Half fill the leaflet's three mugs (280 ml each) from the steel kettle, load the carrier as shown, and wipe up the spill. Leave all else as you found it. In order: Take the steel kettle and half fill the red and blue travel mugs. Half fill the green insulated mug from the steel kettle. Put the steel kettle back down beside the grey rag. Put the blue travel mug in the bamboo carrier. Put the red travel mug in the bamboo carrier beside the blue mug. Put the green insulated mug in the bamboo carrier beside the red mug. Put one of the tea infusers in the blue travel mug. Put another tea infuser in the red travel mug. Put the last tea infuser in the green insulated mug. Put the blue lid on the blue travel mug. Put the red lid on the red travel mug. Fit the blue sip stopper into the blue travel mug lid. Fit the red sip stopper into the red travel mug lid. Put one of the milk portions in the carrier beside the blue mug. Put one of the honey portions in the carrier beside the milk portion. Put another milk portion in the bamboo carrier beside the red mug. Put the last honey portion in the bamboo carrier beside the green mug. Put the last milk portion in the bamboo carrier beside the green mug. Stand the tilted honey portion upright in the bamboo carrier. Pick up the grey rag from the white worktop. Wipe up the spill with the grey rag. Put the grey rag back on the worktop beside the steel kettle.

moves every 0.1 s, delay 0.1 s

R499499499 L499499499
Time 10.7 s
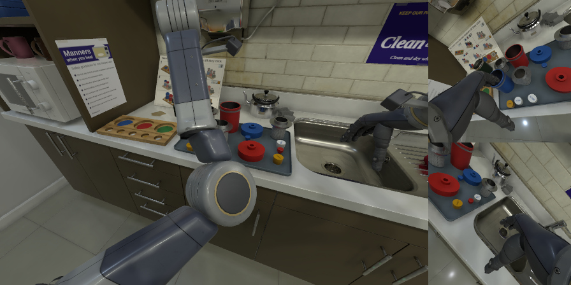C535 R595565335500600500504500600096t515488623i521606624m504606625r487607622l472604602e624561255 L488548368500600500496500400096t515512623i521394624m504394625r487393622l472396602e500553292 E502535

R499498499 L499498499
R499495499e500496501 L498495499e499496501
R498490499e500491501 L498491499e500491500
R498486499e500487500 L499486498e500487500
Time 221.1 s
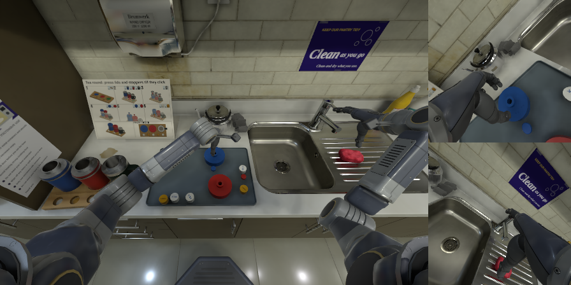C549 R619606357500598521499479598096t488489617i526638602m504640613r484634608l464621588e584614281 L498640366500600500483500401057t515489625i524418625m507417625r490460566l479461560e431609296 E500549

Lt500497500i500504500m500504500
Lt500497500i500505500m500505500
Lt500496500i500505500m500505500
Lt500499500i500501500m500501500
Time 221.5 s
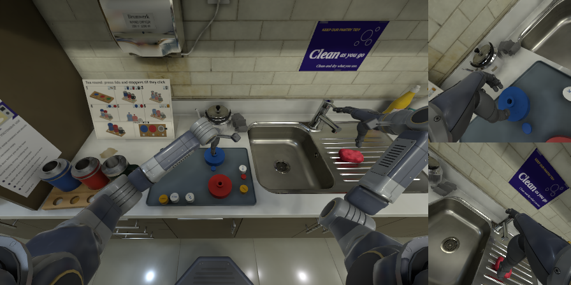C549 R619606357500598521499479598096t488489617i526638602m504640613r484634608l464621588e584614281 L498640366500600500483500401050t515486625i524421625m506421626r490460566l479461560e431609296 E500549

Lt501492499i500504499m500504499r500500499l500500499
Lt500499500i500501500m500501500r500500501l500501500
L499500499t500492499i500505500m500505499r500500499l500500499
L499510498t500502500i500499500m500499500r500500501l500500501
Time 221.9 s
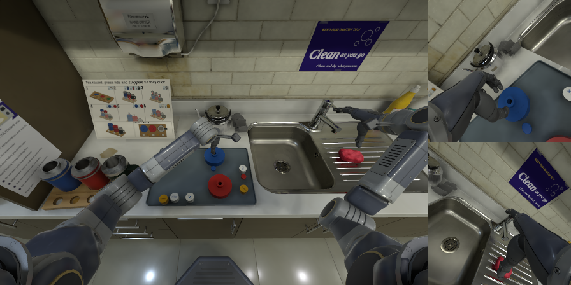C549 R619606357500598521499479598096t488489617i526638602m504640613r484634608l464621588e584614281 L498640366500600500483500401043t515482624i524424625m506424625r490460566l478461559e431609296 E500549

L498521498i500499500
L498525499
L499522499500500499500
L499514498
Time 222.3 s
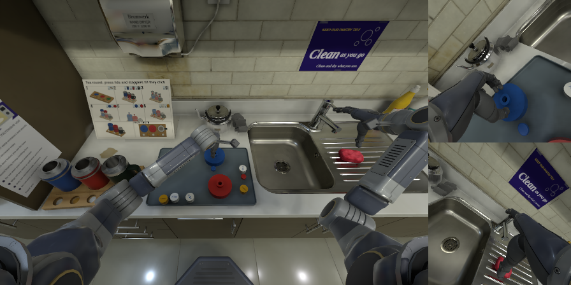C549 R619606357500598521499479598096t488489617i526638602m504640613r484634608l464621588e584614281 L498649366500600500483500401045t515483624i524423625m507423625r490460566l478461560e432613292 E500549

hold
hold
hold
hold
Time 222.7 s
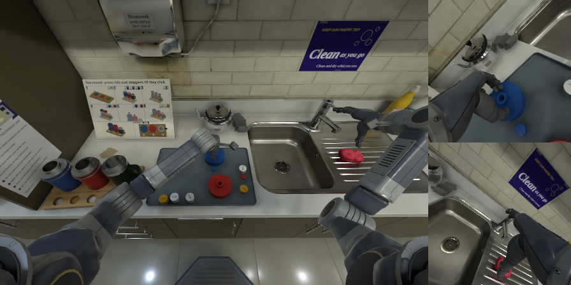C549 R619606357500598521499479598096t488489617i526638602m504640613r484634608l464621588e584614281 L498651366500600500483500401046t515483624i524423625m507423625r490460566l478461560e432613292 E500549

Lt500497500i500503500m500503500
Lt500495500i500505500m500504500
Lm500504500
Lt500496500i500505500m500504500
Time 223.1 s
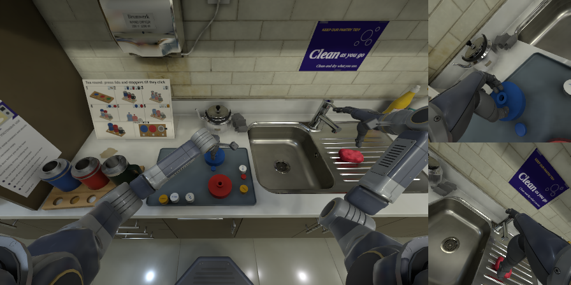C549 R619606357500598521499479598096t488489617i526638602m504640613r484634608l464621588e584614281 L498651366500600500483500401039t515481624i524427625m506426625r490460566l478461560e432613292 E500549

Lt500496500i500505500m500504500
Li500505500m500504500
Lt500497500i500505500m500504500
Lt499497500i500505500m500504500
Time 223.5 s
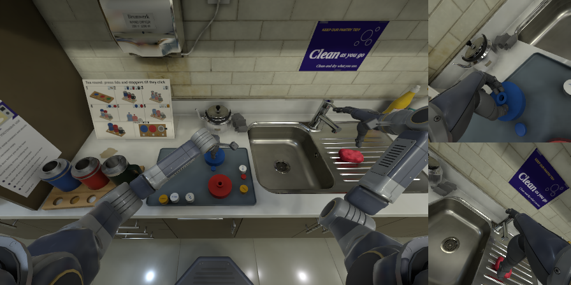C549 R619606357500598521499479598096t488489617i526638602m504640613r484634608l464621588e584614281 L498650366500600500483500401029t516476624i524433625m506431625r490460566l478461560e432613292 E500549

Lt499496500i500505500m500504500
Li500505500m500504500
Lt500501500i500499500m500504500
Li500499500m500504501
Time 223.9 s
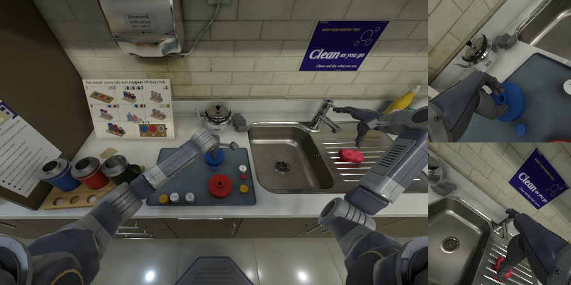C549 R619606357500598521499479598096t488489617i526638602m504640613r484634608l464621588e584614281 L498650366500600500483500401024t515475625i524436626m506435625r490460566l478461560e432613292 E500549

Lm500505500
Lt500495499i500503499m500500499
Lt501490499i499506499m500501499r500499498l501500498
Li499505499r500500497
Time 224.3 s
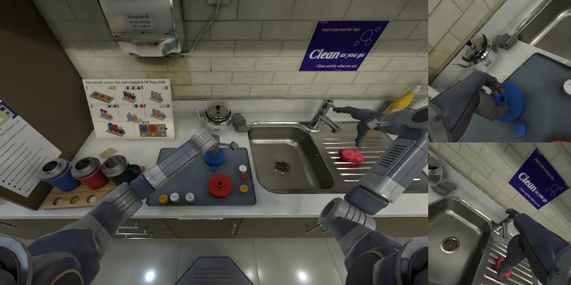C549 R619606357500598521499479598096t488489617i526638602m504640613r484634608l464621588e584614281 L498650366500600500483500401024t515476624i524436625m506437625r490460566l478461560e432613292 E500549

Lt501492499m500503499l501500497
Lt501492498i499505498m500504498r500500497l501500497
Lt501490497i499506498m499505498r500500497
Lr500500497l500500498
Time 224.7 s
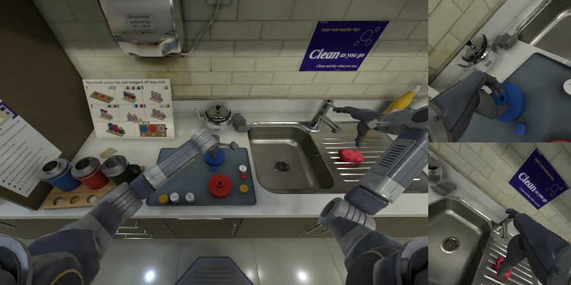C549 R619606357500598521499479598096t488489617i526638602m504640613r484634608l464621588e584614281 L498650366500600500483500401022t515474624i524436625m506437625r490460562l479461556e432613292 E500549

Lr500500497l500500498
L499498499m500503499l500500498
L499487499r500499497l500499498
L499473499
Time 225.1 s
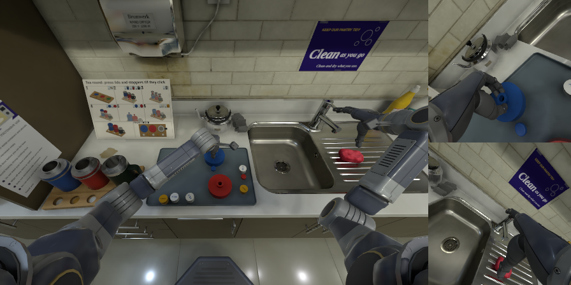C549 R619606357500598521499479598096t488489617i526638602m504640613r484634608l464621588e584614281 L498649366500600500484500401022t515474624i524436625m506437625r491460559l479460554e432613292 E500549

L499460499l500499498e498484515
L498451499r499499498
L492449498
L487451496t501488497i499507498m500504498l500499499
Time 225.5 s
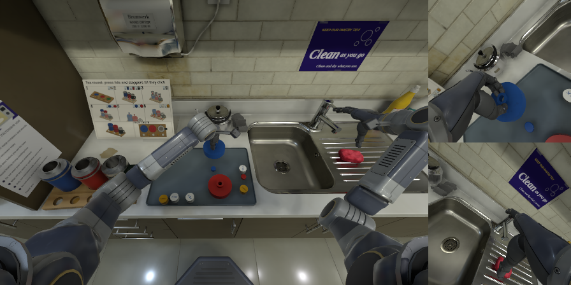C549 R619606357500598521499479598096t488489617i526638602m504640613r484634608l464621588e584614281 L497629366501600500483500401022t515474624i524436625m506437625r490459557l479459552e431606298 E500549

L477458494t501487497i499508498m500505498r500498499
L467466492500499500500t501486497e482490502
L458477490499498500500e475496494
L452486488499498500500e473503487
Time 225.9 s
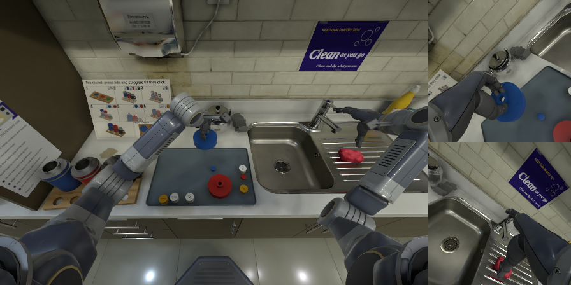C549 R619606357500598521499479598096t488489617i526638602m504640613r484634608l464621588e584614281 L484614363501600500485500401021t514473624i524436625m506437625r490457556l478458551e423603298 E500549

L449494488e473509480
L448498488500499500500e474510477
L448499488500498501500t501489497m500504498e476510475
L448499488500498501500t501491498i499506498m500503499e478509474
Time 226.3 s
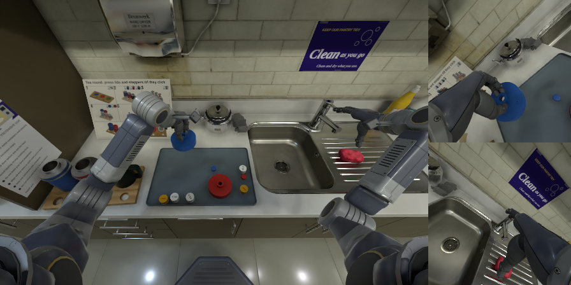C549 R619606357500598521499479598096t488489617i526638602m504640613r484634608l464621588e585614281 L464613358501600500487500401021t514473624i524436625m506437625r490457556l478458551e414606291 E500549

L449499487499498500500e480508474
L449499488e482507474
L449500488500498500500e484506474
L448499488
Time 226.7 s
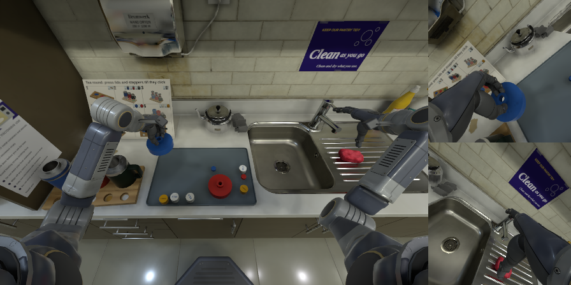C549 R619606357500598521499479598096t488489617i526638602m504640613r484634608l464621588e585614281 L439613353501600500490500400022t514473624i524436625m506437625r490457556l478458551e404611276 E500549

L448499487500498500500
L448499488
L449499488499498501500
L449499488e488498482
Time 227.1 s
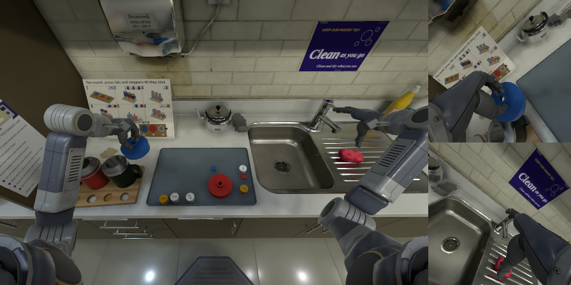C549 R619606357500598521499479598096t488489617i526638602m504640613r484634608l464621588e585614281 L417612348500600500493500400022t514473624i524436625m506437625r490457556l478458551e399612266 E500549

L449499488500498500500e488497482
L449499487e490496484
L449499487500498500500e490495486
L449499488i499507498
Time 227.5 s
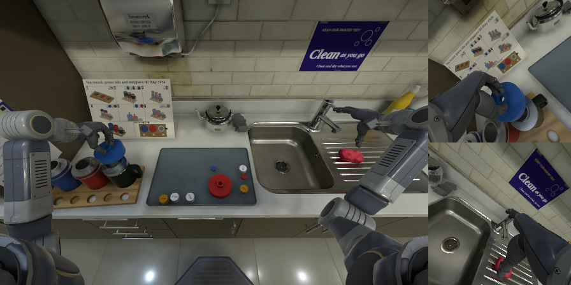C549 R619606357500598521499479598096t488489617i526638602m504640613r484634608l464621588e585614281 L395612343501600500495500400022t514473624i524436625m506437625r490457556l478458551e394611259 E500549

L449499488500498501500t501488497m500504499
L449499488500498501500t501487497i499508498
L449499487500498500500t501486496m500505498
L449498487500498500500
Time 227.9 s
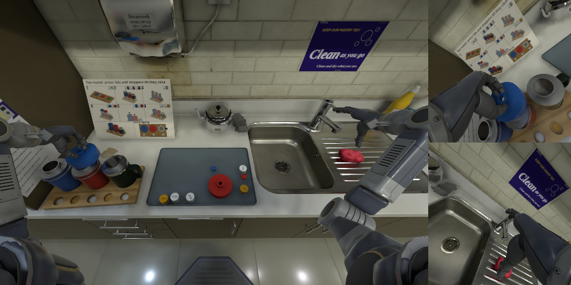C549 R619606357500598521499479598096t488489617i526638602m504640613r484634608l464621588e585614281 L375612338500600500497500400022t514473624i524436625m506437625r490457556l478458551e391608256 E500549

L449499488e486485494
L450499488500498501500i498509497e486483495
L458501489
L469502492
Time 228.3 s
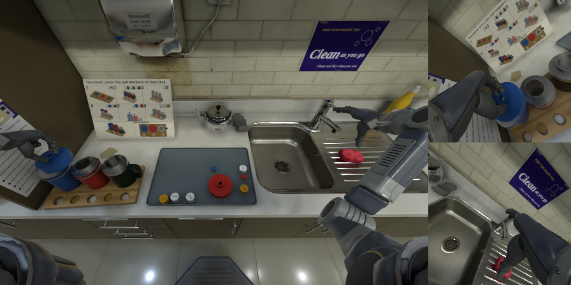C549 R619606357500598521499479598096t488489617i526638602m504640613r484634608l464621588e585614281 L351612333500600499500499400021t514473624i524437625m506437625r490457556l478458551e385601253 E500549

L483501495
hold
L500499499t503489497i499507498m500504499
L501499499500499500500t503491498i499506498m500503499
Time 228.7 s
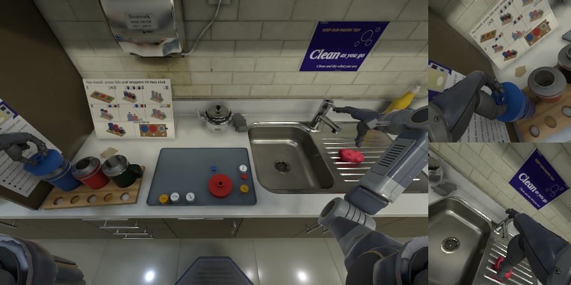C549 R619606357500598521499479598096t488489617i526638602m504640613r484634608l464621588e585614281 L346613332500600499500499400021t514473624i524437625m506437625r490457556l478458551e384599253 E500549

hold
hold
Lt501491498
hold
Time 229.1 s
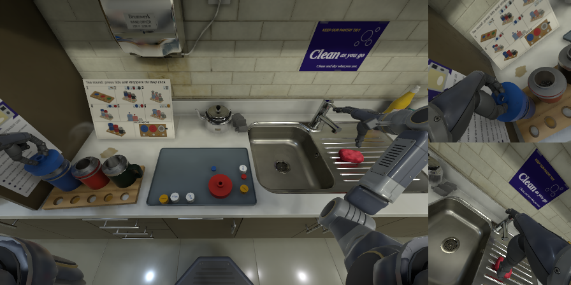C549 R619606357500598521499479598096t488489617i526638602m504640613r484634608l464621588e585614281 L346613332500600499501499400022t515474624i524436625m506437625r490457556l478458551e384599253 E500549

hold
L502498499
hold
hold
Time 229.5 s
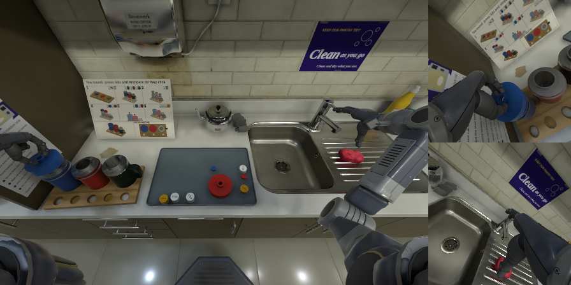C549 R619606357500598521499479598096t488489617i526638602m504640613r484634608l464621588e585614281 L347613332500600499501499400022t515474624i524436625m506437625r490457556l478458551e384599253 E500549

hold
L501499499501500500500
L501501499
L501508499
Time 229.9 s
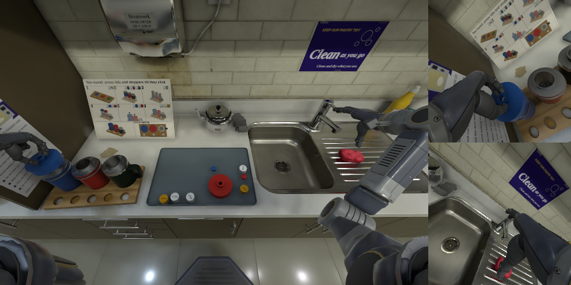C549 R619606357500598521499479598096t488489617i526638602m504640613r484634608l464621588e585614281 L347613332500600500501500400022t515474624i524436625m506437625r490457556l478458551e384600253 E500549

L501516499
L501515499
L501509499
L501505499
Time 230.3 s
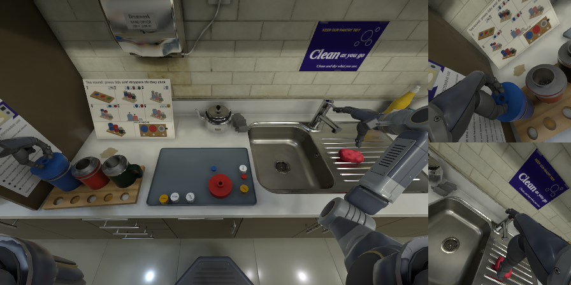C549 R619606357500598521499479598096t488489617i526638602m504640613r484634608l464621588e585614281 L347619332500600500501500400022t515474624i524436625m506437625r490457556l478458551e386603252 E500549

L501504499
L500504499
L500504499t500490498m500502500
L501503499
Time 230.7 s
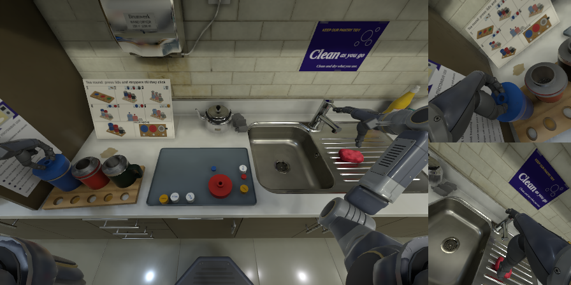C549 R619606357500598521499479598096t488489617i526638602m504640613r484634608l464621588e585614281 L347621332500600500501500400022t515474624i524436625m506437625r490457556l478458551e387604252 E500549

hold
hold
Lt502487497i499508498m500505498
Lt503480494i499512497m499508497
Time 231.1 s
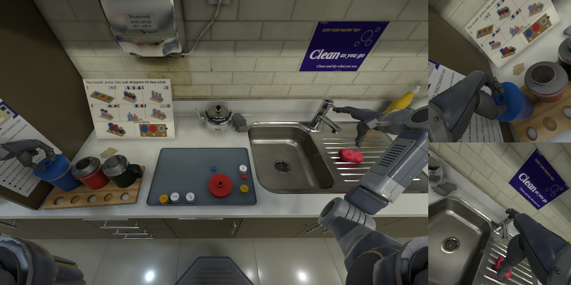C549 R619606357500598521499479598096t488489617i526638602m504640613r484634608l464621588e585614281 L347621332500600500501500400022t514473624i524436625m506437625r490457556l478458551e387604252 E500549

L501503499t504474491i498514495m499511495
L501506499t504471490i498515495m499512495
L501509499t504470489i497516494
L501511499
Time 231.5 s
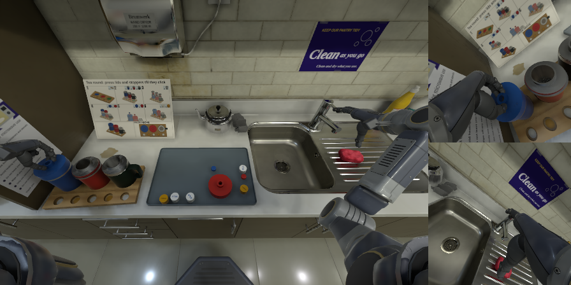C549 R619606358500598521499479598096t488489617i526638602m504640613r484634608l464621588e585614282 L347622332500600501501501400020t514473624i524437625m506438625r490457556l478458551e387604253 E500549

L501512499
L501510499i498515495m500513494
L500507499
L500503499
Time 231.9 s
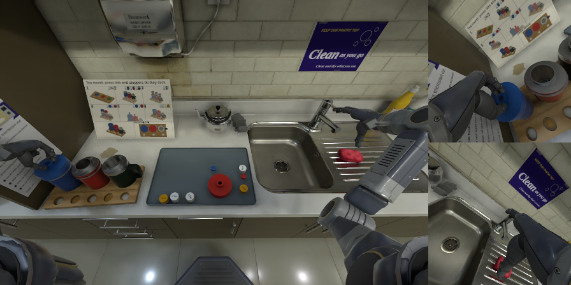C549 R619606358500598521499479598096t488489617i526638602m504640613r484634608l464621588e584614282 L346622333500600500501500400020t513472624i524437625m506438625r490457556l478458551e387604253 E500549

L501500499
L501497499
hold
Lt504473491i497514496m499511495
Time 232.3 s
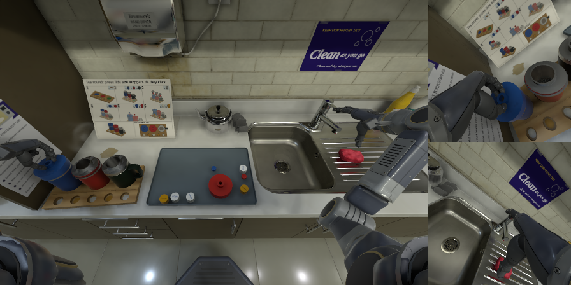C549 R619606357500598521499479598096t488489617i526638602m504640613r484634608l464621588e585614281 L347622332501600500501500400020t514472624i525437625m506438625r490457556l478458551e387604253 E500549

L501497498t504472490i497514495
Lt505470489i497515494m500512494
Lt503477493i498512496m500509496
L501499499t501492498i499504499m500503499
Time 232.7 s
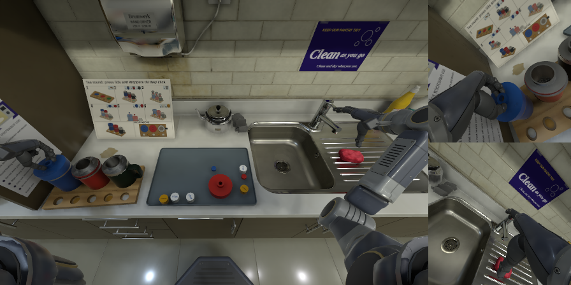C549 R620606357500598521499479598096t488489617i526638602m504640613r484634608l464621588e585614281 L347622332501600500501500400020t514472624i524437625m506438625r490457556l478458551e387604252 E500549

L501500499t500501500i500499500m499499500
Lt500502500i500498500m500498500
Lt500503500i500497500m500497500
L501500499t500504500i500496500m500496500
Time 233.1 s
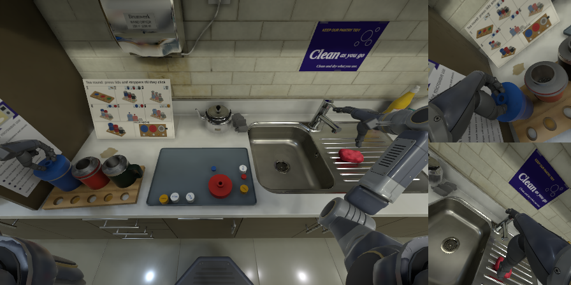C549 R619606357500598521499479598096t488489617i526638602m504640613r484634608l464621588e585614281 L347622332500600500501500400025t513475624i525435626m506435625r490457556l478458551e387604252 E500549

L502499499t501511500i500488500m500487500r500502504l500501501
L507492499r500501504l501502505
L515486498500501500500t501506500i499492500r500502507l500501504e499499497
L531489498t501501500l500501503e505507494
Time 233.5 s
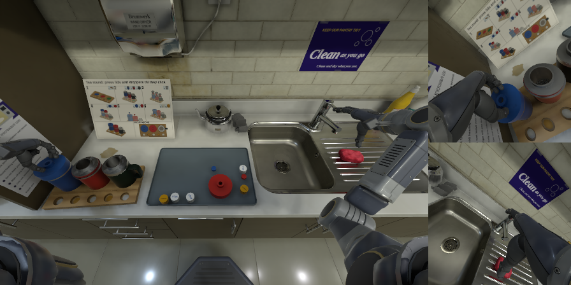C549 R619606357500598521499479598096t488489617i526638602m504640613r484634608l464621588e585614281 L350619332500600500500500400047t514485624i524423626m506423625r490459560l479460555e387604252 E500549

L546497497500502500500t501499500r500500503l500500502
L553501497m501500500r500500502
L553502497500502500500r500500502l501500502
L553502498
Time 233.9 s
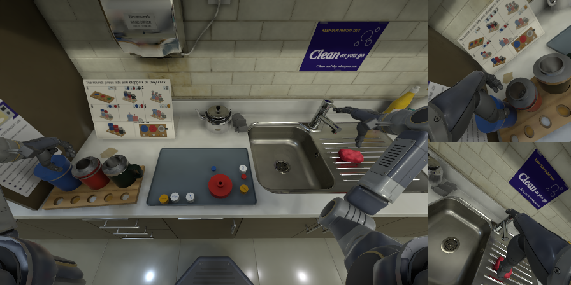C549 R619606357500598521499479598096t488489617i526638602m504640613r484634608l464621588e585614281 L371619331500600500498500400046t515484624i524423626m506422625r490459564l478460557e394613249 E500549

L553502497500502499500r500500502l500500502e517516498
L553502497500502499500e516514498
L553503497e517513500
L553503498500502500500l501500501e517512502
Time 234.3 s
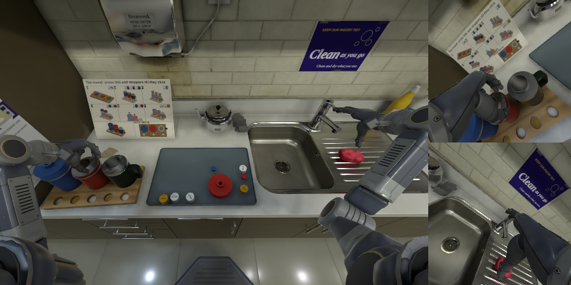C549 R619606357500598521499479598096t488489617i526638602m504640613r484634608l464621588e585614281 L395620331500600500496500400046t515484624i524423626m507422625r490459566l478460559e402619248 E500549

L553502497
L553502497499502499500
L553503498500502499500
L552503497500502500500
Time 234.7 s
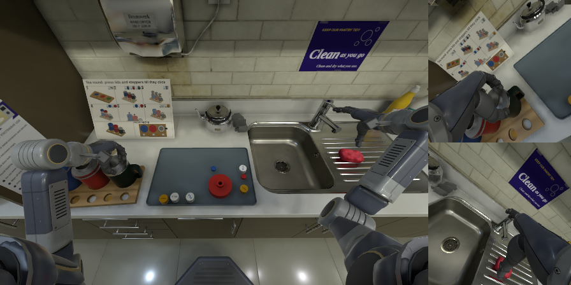C549 R619606357500598521499479598096t488489617i526638602m504640613r484634608l464621588e585614281 L418621330500600500493500400046t515484624i524423626m507422625r490459566l479460559e410624250 E500549

L552502497500502500500e511504508
L553502497500502500500e508502510
L553503497500502500500
L552503497500502499500
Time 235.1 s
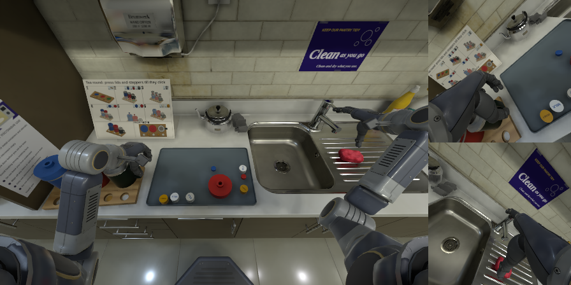C549 R619606357500598521499479598096t488489617i526638602m504640613r484634608l464621588e585614281 L441622329499600500490500400046t515484624i524423626m507422625r490459566l479460559e415626255 E500549

L552502498500502499500
L552502498
L552502497500502500500e506494529
L552503497e508492531
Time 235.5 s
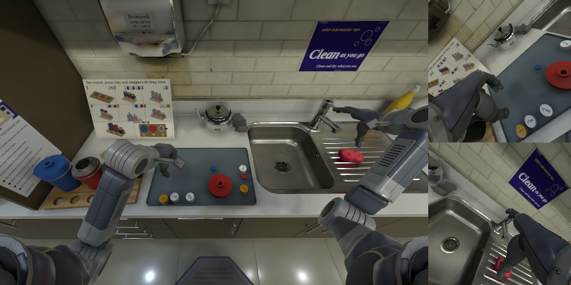C549 R619606357500598521499479598096t488489617i526638602m504640613r484634608l464621588e584614281 L464623329500600500488500401046t515484624i524423626m507422625r490459566l479460559e418625265 E500549

L552503497500502500500e514492533
L553502497e519491534
L552502497500502499500e522490532
L552503497e525490529
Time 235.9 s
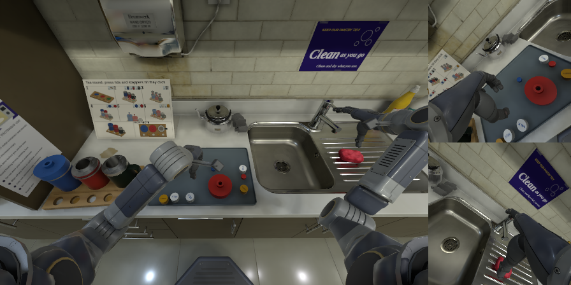C549 R619606357500598521499479598096t488489617i526638602m504640613r484634608l464621588e584614281 L485624328499600500486500401046t515484624i524423626m507422625r490459566l479460559e423622276 E500549

L549507497500502499500e526492524
L535520498
L519532498
L506533498
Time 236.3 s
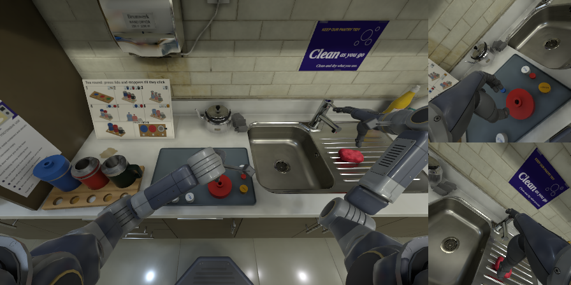C549 R619606357500598521499479598096t488489617i526638602m504640613r484634608l464621588e584614281 L503633327499600499484499401046t515484624i524423626m507422625r490459566l479460559e433620283 E500549

L500526499
L498515499
hold
hold
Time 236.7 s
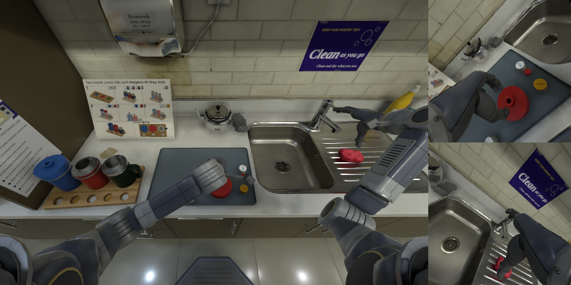C549 R619606357500598521499479598096t488489617i526638602m504640613r484634608l464621588e584614281 L504641328500600499484499401046t515484624i524423626m507422625r490459566l479460559e433624278 E500549

hold
hold
hold
hold
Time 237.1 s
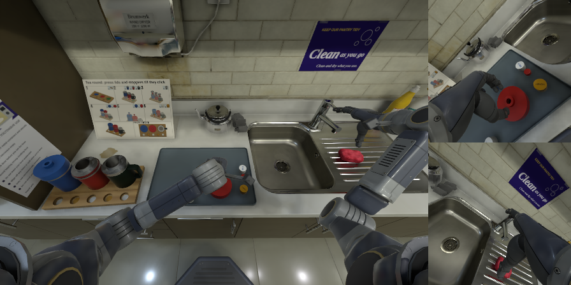C549 R619606357500598521499479598096t488489617i526638602m504640613r484634608l464621588e584614281 L504640328500600499484499401046t515484624i524423626m507422625r490459566l479460559e432624278 E500549

hold
L498500499
L497500499
hold
